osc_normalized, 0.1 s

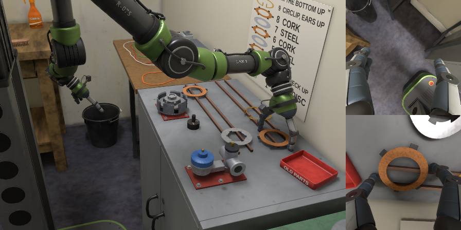R 683 -196 916, 0 1 -100, -19 98 1, 122, tips 0 -62 145, 12 61 148, -12 92 137. L 145 509 738, 33 33 -88, 63 -77 -5, 126, tips 0 75 145, 12 -74 147, -12 -74 147. Base. Camera 101 -938 1500, 26 82 -50, 96 -29 2

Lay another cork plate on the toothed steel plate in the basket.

[0.000, 0.000, 0.035, 0.000, 0.000, 0.000, -0.71, 0.000, 0.000, 0.000, 0.000, 0.000, 0.000, 0.000, 0.000, 0.000, 0.000, 0.000, 0.000, 0.000, 0.000, 0.000, -1.00, 0.000, 0.000, 0.000, 0.000, 0.000, 0.000, 0.000, 0.000, 0.000, 0.000, 0.000, 0.000]
